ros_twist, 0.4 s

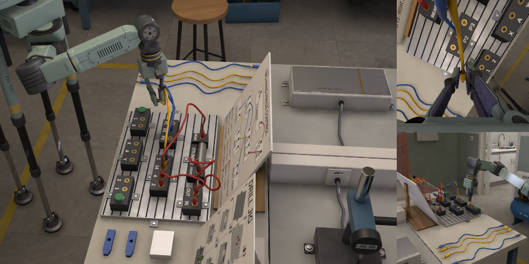R 708 59 125, 13 -5 -99, -49 -87 -2, 12. Base. Camera 1672 -865 1199, -48 56 -68, 77 64 -2

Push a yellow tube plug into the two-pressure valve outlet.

twist: {linear: {x: -0.040, y: -0.217, z: 0.013}, angular: {x: -0.18, y: -0.79, z: 1.16}}
gripper: {position: 0.000}
cmd_vel: {linear: {x: 0.000, y: 0.000}, angular: {z: 0.000}}
